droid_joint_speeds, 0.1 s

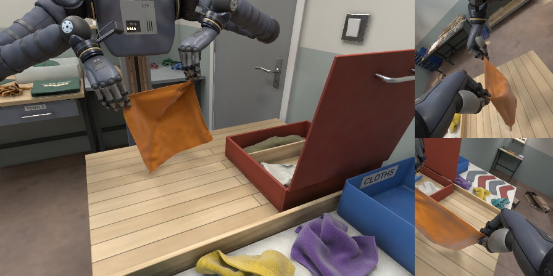R joints 38 50 -44 131 44 -77 61, 461 -127 1062, -3 29 -96, 99 13 1, 0, tips 15 42 125, 21 51 126, 4 47 125, -12 47 122, -28 49 109. L joints 67 45 -61 116 88 -70 -11, 451 75 1120, -1 -2 -100, -24 97 -2, 0, tips 16 -47 123, 23 -54 127, 4 -45 125, -12 -47 121, -28 -49 109. Torso joints 809. Base. Camera 1165 -195 1304, -81 37 -46, 41 91 1

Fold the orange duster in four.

[0.32, -0.11, -0.10, 0.07, -0.03, -0.52, -0.04, 1.00, 0.000, 0.000, 0.000, 0.000, 0.000, 0.000, 0.000, 0.000, 0.000, 0.000, 0.000, 0.000, 0.000, 0.000, 0.000, -0.05, 0.01, -0.07, 0.11, -0.35, 0.06, 0.48, 1.00, 0.000, 0.000, 0.000, 0.000, 0.000, 0.000, 0.000, 0.000, 0.000, 0.000, 0.000, 0.000, 0.000, 0.000, 0.000, 0.000, 0.000, 0.000, 0.00]
